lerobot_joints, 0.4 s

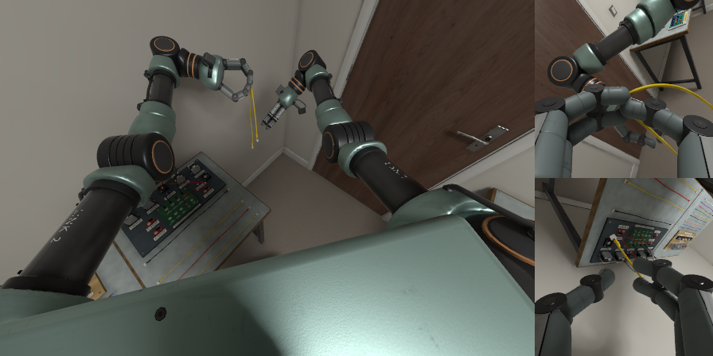R joints 60 5 38 48 -109 -143, 640 -133 329, -18 68 -71, -81 30 50, 17, tips 0 -18 145, 12 17 146, -12 17 146. L joints 69 -10 32 72 -102 -30, 624 -84 496, -29 -91 -28, -69 41 -60, 0, tips 0 5 129, 12 -3 130, -12 -3 130. Torso joints 889. Base. Camera 122 -16 812, 49 -11 -86, -22 -98 0
{"right_j1.pos": 60.2, "right_j2.pos": 5.3, "right_j3.pos": 37.8, "right_j4.pos": 47.6, "right_j5.pos": -109.2, "right_j6.pos": -143.3, "right_grip.pos": 14, "right_thumb_x.pos": 0.0, "right_thumb_y.pos": -17.7, "right_thumb_z.pos": 145.0, "right_index_x.pos": 11.5, "right_index_y.pos": 16.9, "right_index_z.pos": 146.5, "right_middle_x.pos": -11.5, "right_middle_y.pos": 16.7, "right_middle_z.pos": 146.0, "left_j1.pos": 69.1, "left_j2.pos": -10.2, "left_j3.pos": 32.2, "left_j4.pos": 71.7, "left_j5.pos": -101.7, "left_j6.pos": -30.2, "left_grip.pos": 0, "left_thumb_x.pos": 0.0, "left_thumb_y.pos": 5.3, "left_thumb_z.pos": 129.1, "left_index_x.pos": 11.5, "left_index_y.pos": -3.1, "left_index_z.pos": 130.2, "left_middle_x.pos": -11.5, "left_middle_y.pos": -3.2, "left_middle_z.pos": 130.1, "t1.pos": 888.6, "forward.pos": 0.0, "left.pos": 0.0, "turn_left.pos": 0.0}

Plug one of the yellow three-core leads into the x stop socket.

{"right_j1.pos": 60.2, "right_j2.pos": 5.3, "right_j3.pos": 37.8, "right_j4.pos": 47.7, "right_j5.pos": -109.2, "right_j6.pos": -143.3, "right_grip.pos": 14, "right_thumb_x.pos": 0.0, "right_thumb_y.pos": -17.7, "right_thumb_z.pos": 145.0, "right_index_x.pos": 11.5, "right_index_y.pos": 16.7, "right_index_z.pos": 146.6, "right_middle_x.pos": -11.5, "right_middle_y.pos": 17.0, "right_middle_z.pos": 146.1, "left_j1.pos": 69.5, "left_j2.pos": -10.4, "left_j3.pos": 31.5, "left_j4.pos": 72.2, "left_j5.pos": -101.4, "left_j6.pos": -30.9, "left_grip.pos": 0, "left_thumb_x.pos": 0.0, "left_thumb_y.pos": -8.9, "left_thumb_z.pos": 118.2, "left_index_x.pos": 11.5, "left_index_y.pos": 9.3, "left_index_z.pos": 122.7, "left_middle_x.pos": -11.5, "left_middle_y.pos": 7.7, "left_middle_z.pos": 122.5, "t1.pos": 888.6, "forward.pos": 0.0, "left.pos": 0.2, "turn_left.pos": 0.0}
